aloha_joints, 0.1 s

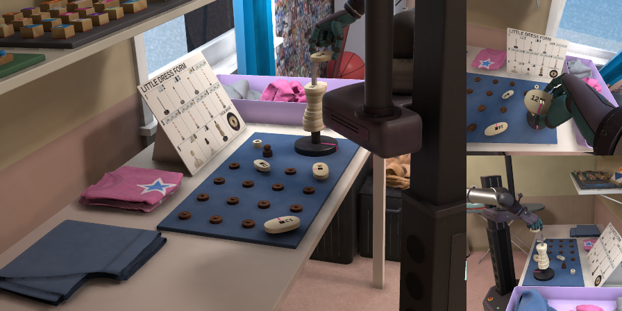R joints 74 80 89 97 -51 54 -8, 533 -58 312, -20 36 -91, 88 48 0, 36, tips 15 11 124, 15 80 125, 7 44 65, -10 41 58, -22 40 53. Torso joints 793. Base. Camera -1131 863 783, 87 -33 -37, -38 -92 -7
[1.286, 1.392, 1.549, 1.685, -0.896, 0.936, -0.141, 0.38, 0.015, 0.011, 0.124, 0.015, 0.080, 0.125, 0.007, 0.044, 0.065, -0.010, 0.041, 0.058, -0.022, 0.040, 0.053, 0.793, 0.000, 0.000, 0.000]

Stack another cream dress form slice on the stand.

[1.122, 1.450, 1.575, 1.440, -0.848, 1.115, -0.342, 0.22, 0.015, 0.018, 0.123, 0.015, 0.073, 0.125, 0.007, 0.044, 0.065, -0.010, 0.041, 0.058, -0.021, 0.040, 0.054, 0.793, 0.000, 0.000, 0.000]
